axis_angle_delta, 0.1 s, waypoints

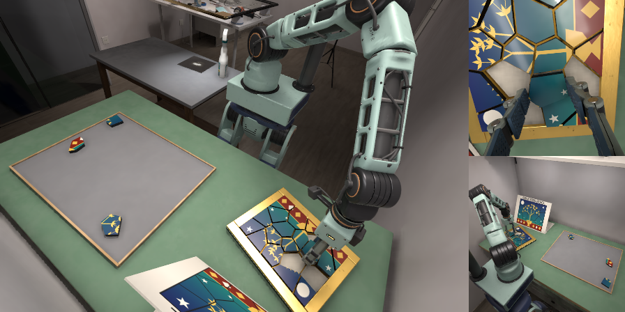R 403 425 54, 0 1 -100, -99 12 0, 56. Base. Camera 754 327 628, -62 -33 -71, -56 82 11

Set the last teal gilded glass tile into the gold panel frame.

position: -0.1 0.1 -0.6; rotation: 0.84 -0.06 0.53 0.1; gripper: 5.1
base: 0.0 0.1 -0.1
